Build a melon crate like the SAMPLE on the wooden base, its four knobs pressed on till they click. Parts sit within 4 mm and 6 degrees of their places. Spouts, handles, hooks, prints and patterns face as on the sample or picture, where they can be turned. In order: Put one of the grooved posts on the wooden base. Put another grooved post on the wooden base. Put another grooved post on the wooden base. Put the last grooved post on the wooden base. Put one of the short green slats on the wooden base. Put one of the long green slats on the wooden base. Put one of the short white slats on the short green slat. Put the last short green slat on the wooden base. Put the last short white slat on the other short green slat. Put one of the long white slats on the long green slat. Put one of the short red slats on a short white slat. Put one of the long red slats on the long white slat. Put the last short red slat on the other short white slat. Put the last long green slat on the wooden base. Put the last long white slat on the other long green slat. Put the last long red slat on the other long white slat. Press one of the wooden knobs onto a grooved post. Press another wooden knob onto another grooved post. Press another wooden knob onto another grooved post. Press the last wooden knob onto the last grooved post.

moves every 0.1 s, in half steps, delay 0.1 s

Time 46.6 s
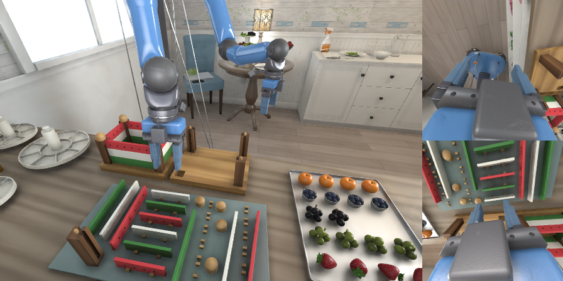C535 R468597349497598481401500516046e450563435 L561602447500600500443500417094e524556516

R419496431
R421498432499496499500
R421498432
R419498431499498501500
R421496432499496501500
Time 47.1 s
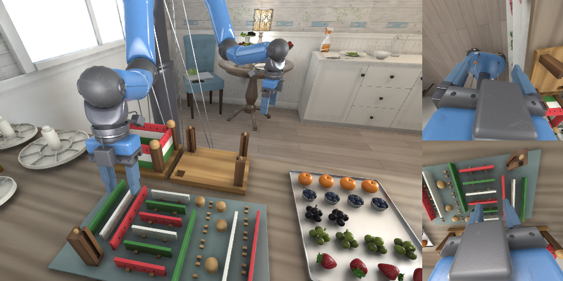C535 R446596329498598481401501512046e443556420 L561602447500600500443500417094e524556516

R422498434
R432502441500498500500
R448504453
R469508472
R484512487
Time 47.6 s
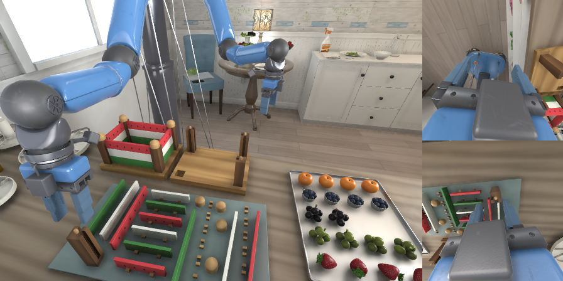C535 R428597313499598481401501510046e435543405 L561602447500600500443500417094e524556516

R494508497
R500502500
hold
hold
R500516500
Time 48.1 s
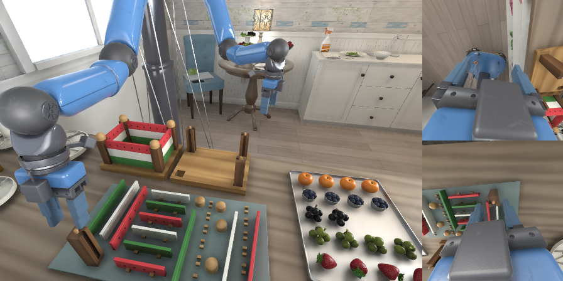C535 R427599312499598480401501510046e434541403 L562602447500600500443500417094e524556516

R499534501
R499548501500502503500
R500552500
R500542500
R499528501
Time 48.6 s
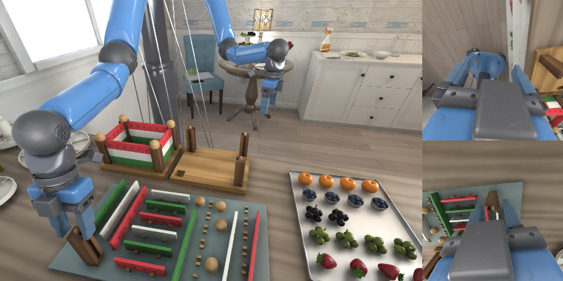C535 R427610312497598481401499511046e434541403 L561602447500600500443500417094e524556516

hold
R500502500
R500500500500500500460
R500498500500500500460
R500498500500500500460
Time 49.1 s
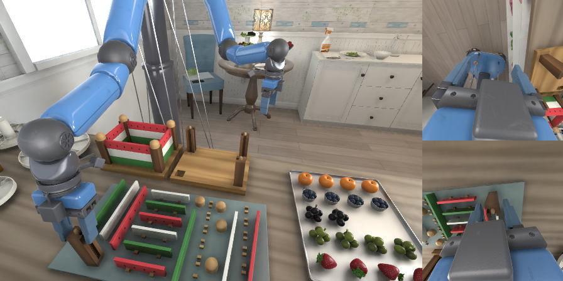C535 R426613312497598481401499511046e434540402 L561602447500600500443500417094e524556516

hold
R500500500500500500460
hold
hold
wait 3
R500482500
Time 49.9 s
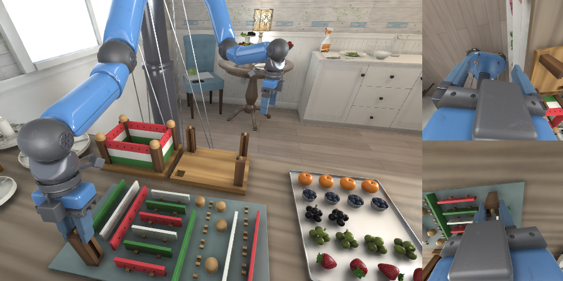C535 R426612312497598481401499511029e434540402 L561602447500600500443500417094e524556516

R500462503
R503450506
R507446513
R520452531500502500500
R534470554
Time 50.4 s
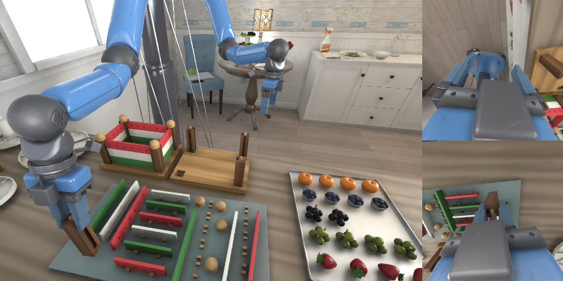C535 R428601314497598480401499511029e435543405 L561602447500600500443500417094e524556516

R545488571500504500500
R552498581501506499500
R555504586501506499500
R555508586500506500500
R554510585500506500500
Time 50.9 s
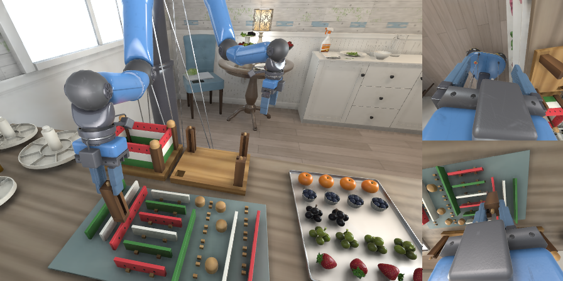C535 R441599335497598480401500516029e440557423 L562602447500600500444500417094e524556516

R554508585501506499500
R554508585501504499500
R555508586503504500500
R555508586503506500500
R555508583500506500500
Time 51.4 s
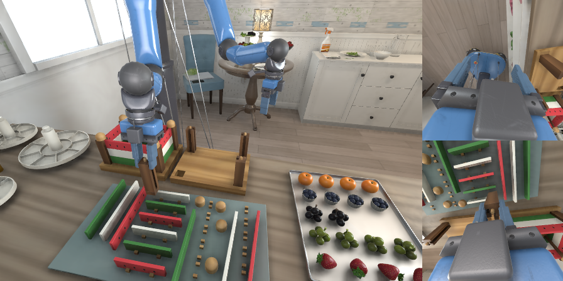C535 R456601359496598481402500521029e444566443 L561602447500600500443500417094e524556516

R555508583500504500500
R551508582501504499500
R542508568501504499500
R534512554
R521516533
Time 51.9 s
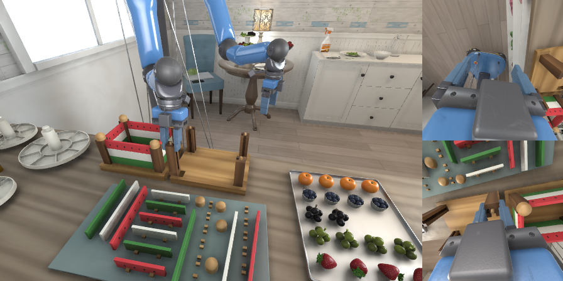C535 R469603380495598481403500525029e443569461 L562602447500600500443500417094e524556516

R510516516
R503510506
hold
hold
hold
R501502499
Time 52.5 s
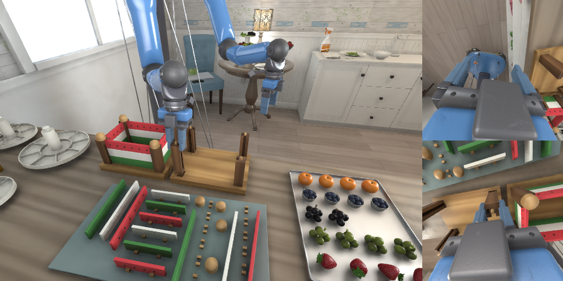C535 R471606383495598482403500525029e442570464 L561602447500600500443500417094e524556516

R500506497499500499500
R499508499
R500510500
R500510500
R500512500
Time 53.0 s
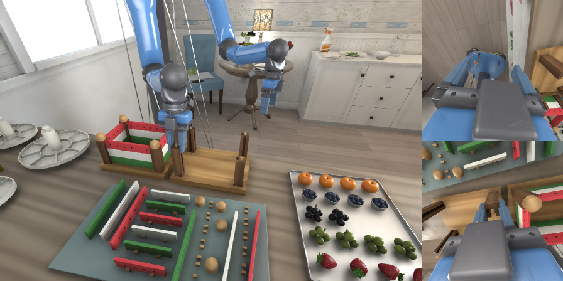C535 R471608383496598481403501525029e442570465 L561602447500600500443500417094e524556516

R500518500
R500524500
R500528500
R500530500
R500522500
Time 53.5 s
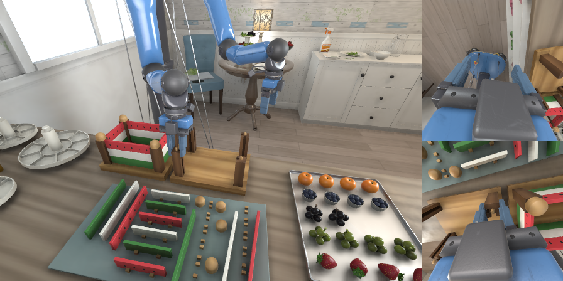C535 R471612383495598481403500525029e441570466 L561602447500600500443500418094e524556516

hold
R500518500
R500514500
R500510500
R500506500
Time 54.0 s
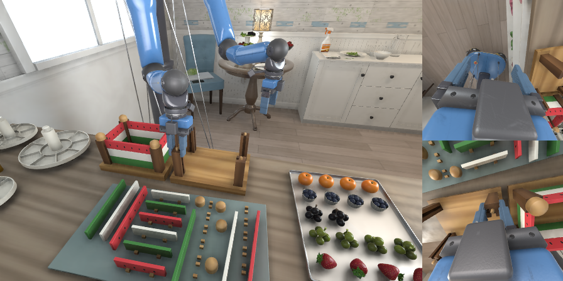C535 R471612383495598480403501525029e441570466 L561602447500600500443500417094e524556516

R500504500
hold
hold
R500502500
R499500501501500499513
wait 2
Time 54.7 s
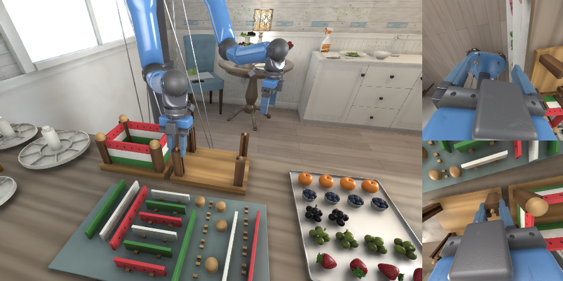C535 R471612383496598481403501525029e441570466 L561602447500600500443500417094e524556516

hold
hold
hold
R500496500
R501486499
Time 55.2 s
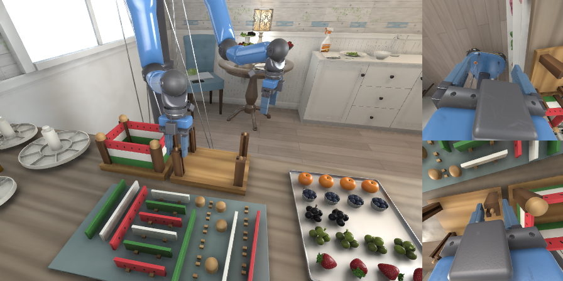C535 R471612383496598481403501525042e441570466 L561602447500600500443500417094e524556516

R500472497
R500456494
R503448489500500500482
R507460470
R510482450501498501500
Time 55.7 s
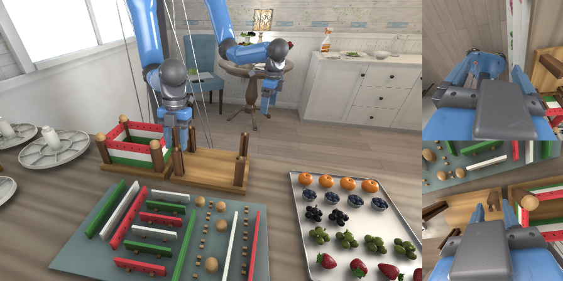C535 R472603382496598481403501525042e443570463 L561602447500600500443500417094e524556516

R514502429
R518516414499498501500
R521524408497496500500
R521526408
R520526409499498499500
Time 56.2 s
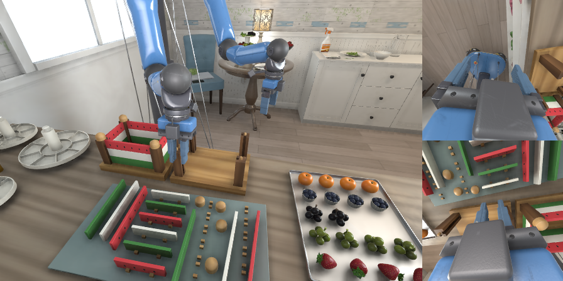C535 R477605359496598481403500523024e451564441 L562602447500600500443500417094e524556516

R520526409499496499500
R520526409
R520528412499498501500
R517526426499498501500
R513522442499498499500
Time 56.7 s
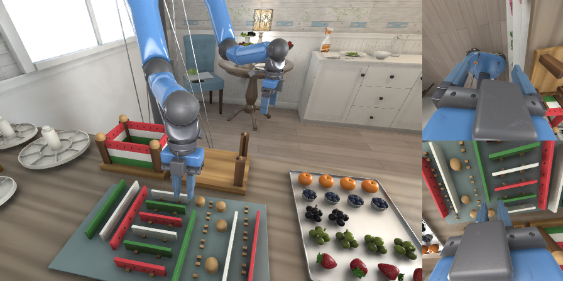C535 R482612337496598481402500520024e457555423 L561602447500600500443500417094e524556516

R506520466
R503518486
R501512496
hold
hold
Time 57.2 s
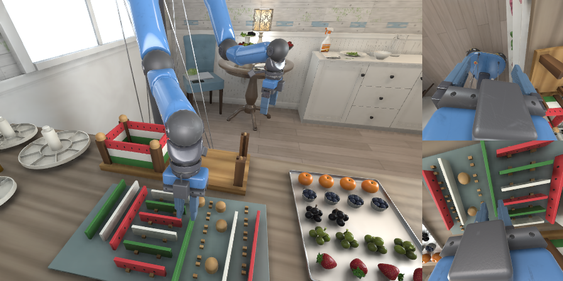C535 R484617328496598481402500520024e459548414 L561602447500600500443500417094e524556516

hold
R501508501e500510503 L500508500e500508500
R501520501e500522503 L500522500e500520500
R499528501e500528500 L499528501e500528500
R500520500e500522500 L500520500e500522500
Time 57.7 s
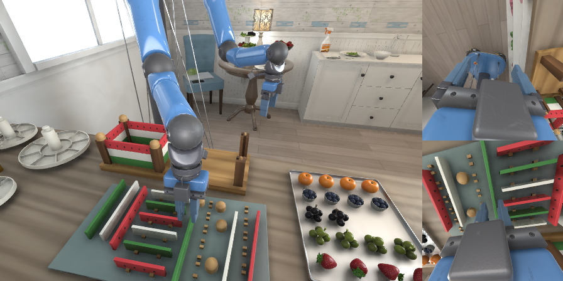C535 R484620328497598481402501520024e459551414 L561606447500600500443500417094e524558516

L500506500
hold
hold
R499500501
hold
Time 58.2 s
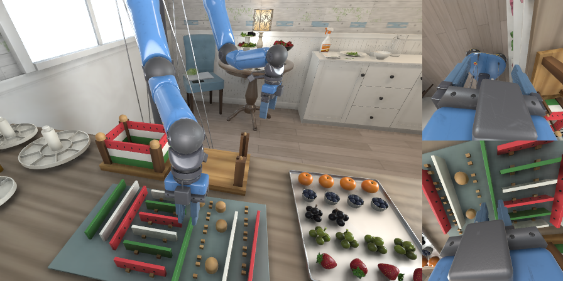C535 R484622328497598481402500520024e459553414 L561607447500600500443500417094e524561516

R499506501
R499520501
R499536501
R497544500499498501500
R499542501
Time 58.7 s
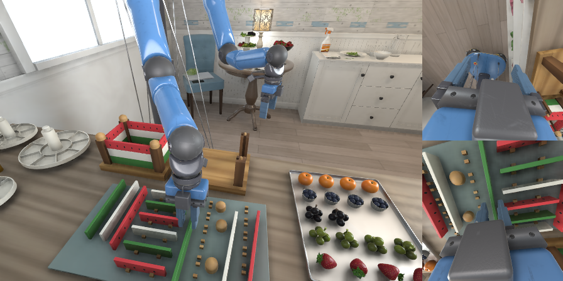C535 R483628328496598481402500519024e460553413 L561607447500600500443500417094e524561516

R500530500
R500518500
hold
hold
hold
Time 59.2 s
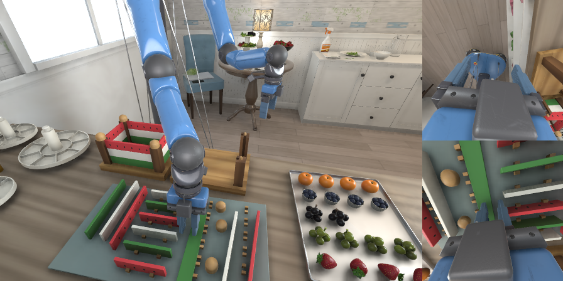C535 R483634328496598480402500519024e460551411 L561607447500600500443500417094e524561516

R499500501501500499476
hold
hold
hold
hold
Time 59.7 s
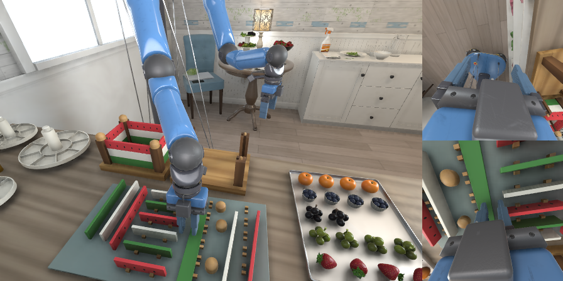C535 R483634328497598481402500519019e460551411 L561607447500600500443500417094e524561516

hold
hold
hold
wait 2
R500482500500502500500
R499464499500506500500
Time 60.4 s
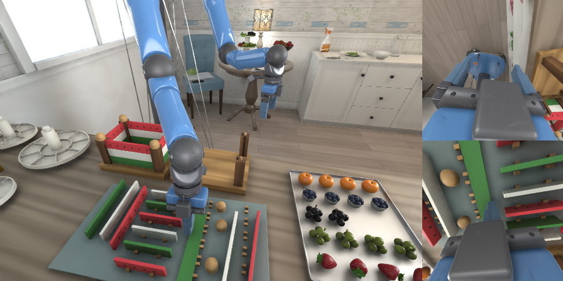C535 R483634328497598481402500519000e460551411 L561607447500600500443500417094e524561516

R494458497500516500500
R489460497503526500524
R484466496504532499500
R484470493504534499500
R484474493504534499500
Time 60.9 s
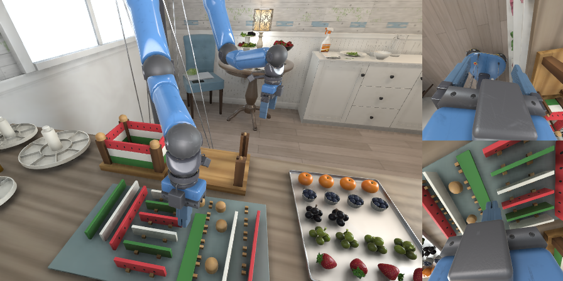C535 R481623327494598484408501540009e459551412 L561607447500600500443500417094e524561516

R484474493504534499500
R483476494504536499500
R483476494503536497500
R483476494503534497500
R482476493504534496500
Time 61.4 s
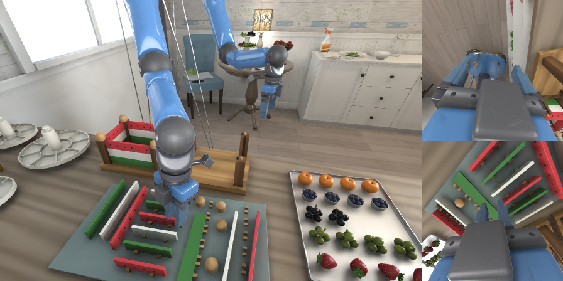C535 R476616325491599490427500568024e459548407 L561607447500600500443500417094e524561516

R482478493504534496500
R482478493503534497500
R482478493503534497500
R482478490501534496500
R483478492501534496500
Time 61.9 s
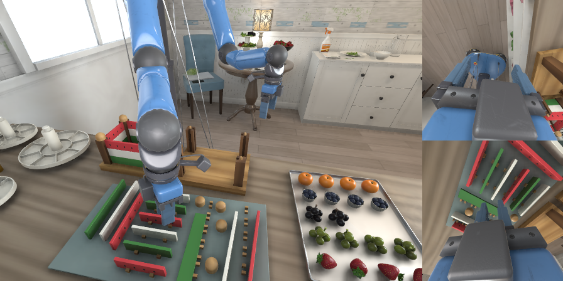C535 R471610323492600496453500588024e457544403 L561607447500600500443500417094e524561516

R482478493501534496500
R480476492501534496500
R483476492501534496500
R483478492500534497500
R482478490500536497500
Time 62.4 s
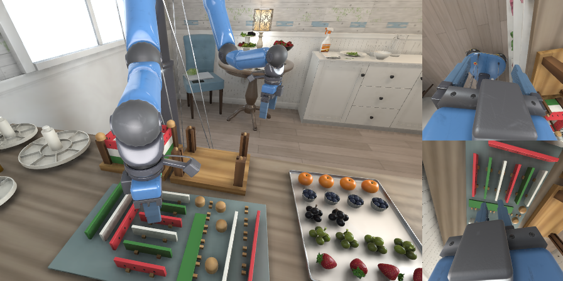C535 R466604320496600499485500599024e454541400 L561607447500600500443500417094e524561516

R482478490500534494500
R482478490500532494500
R477476489500530497500
R475476489500522497500
R482490493499512499500
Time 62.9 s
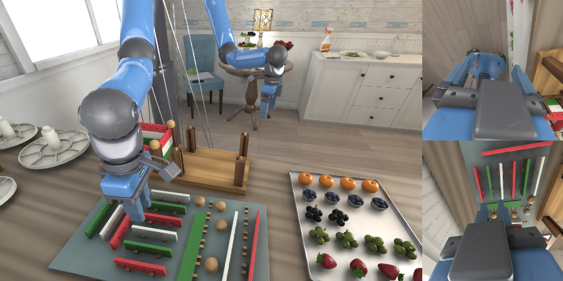C535 R461598317499600500516500599024e450538397 L561607447500600500443500417094e524561516

R490502496
hold
hold
R500500500
hold
R500500500
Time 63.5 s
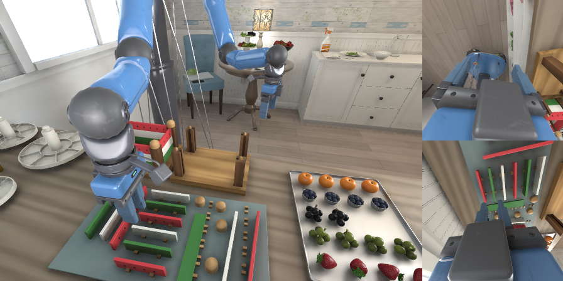C535 R459598316500600499519501598024e449537396 L562607447500600500443500417094e524561516

R500508500e500504497 L500508500e500508500
R500522500e500520497 L500522500e500522500
R501536501e500534500 L500536500e500536500
R501548501e500538500 L500548500e499540501
R500548500e500536497 L500548500e499540501
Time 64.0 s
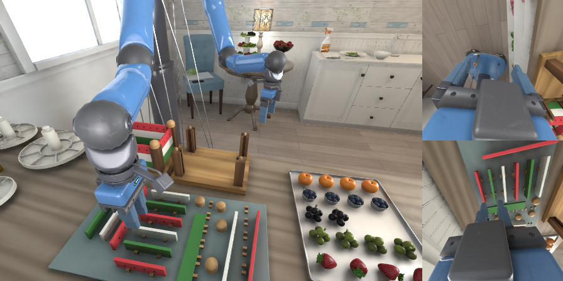C535 R459604316500600499519501598024e449541396 L561614447500600500443500417094e524565516

R500540500e500536497 L500540500e500540500
R499534501e499538499 L499536501e500540500
R499534501e500538500 L500534503e500538500
R500536500e499536499 L501534501e500538500
R500536500e500536497 L500536500e500538500
